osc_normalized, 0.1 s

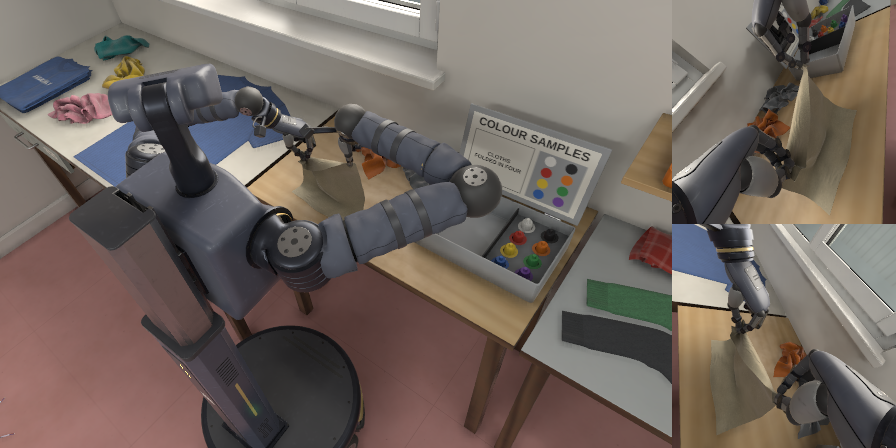R 446 -39 203, 0 0 -100, 77 64 -1, 0, tips 15 41 123, 16 55 124, 7 45 63, -10 43 56, -22 42 51. L 446 140 139, -1 0 -100, -72 69 0, 0, tips 17 -49 120, 24 -56 124, 5 -55 124, -10 -43 56, -22 -41 51. Base. Camera -259 -649 1006, 47 47 -75, 61 -79 -11

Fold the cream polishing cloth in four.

[0.057, -0.001, -0.026, 0.000, 0.000, 0.000, 1.00, 0.000, 0.000, 0.000, 0.000, 0.000, 0.000, 0.000, 0.000, 0.000, 0.000, 0.000, 0.000, 0.000, 0.000, 0.000, 0.052, -0.003, -0.029, 0.000, 0.000, 0.000, 1.00, 0.000, 0.000, 0.000, 0.000, 0.000, 0.000, 0.000, 0.000, 0.000, 0.000, 0.000, 0.000, 0.000, 0.000, 0.000, 0.000, 0.000, 0.000]
